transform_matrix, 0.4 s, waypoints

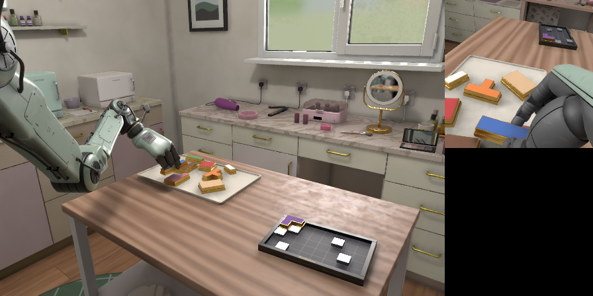R 712 32 69, 44 -15 -89, -35 -94 -1, 7, tips 21 37 149, 22 73 151, 8 54 76, -13 52 67. Base. Camera -239 -572 520, 86 37 -33, 39 -92 -3
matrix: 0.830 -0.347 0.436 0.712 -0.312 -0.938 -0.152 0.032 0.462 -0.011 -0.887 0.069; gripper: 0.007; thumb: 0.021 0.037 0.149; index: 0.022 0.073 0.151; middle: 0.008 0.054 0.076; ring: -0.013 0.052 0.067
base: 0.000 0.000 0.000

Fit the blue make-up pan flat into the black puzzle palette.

matrix: 0.836 -0.333 0.437 0.657 -0.295 -0.943 -0.154 -0.103 0.463 0.000 -0.886 0.077; gripper: 0.000; thumb: 0.022 0.053 0.144; index: 0.024 0.058 0.145
base: 0.000 0.000 -0.001
